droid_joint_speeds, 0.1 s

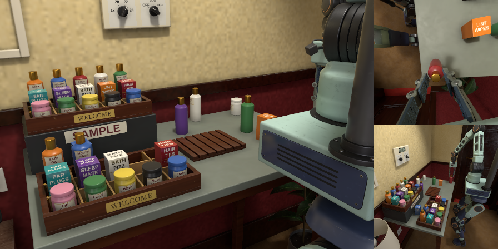R joints 78 20 36 131 -21 35 -127, 278 -251 931, 0 0 -100, 98 20 0, 38. Torso joints 377. Base. Camera -311 536 1192, 83 -45 -33, -48 -88 -2

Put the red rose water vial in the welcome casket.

[0.00, 0.00, 0.00, 0.00, 0.00, 0.00, 0.00, 0.88, 0.000, 0.000, 0.000, 0.00]
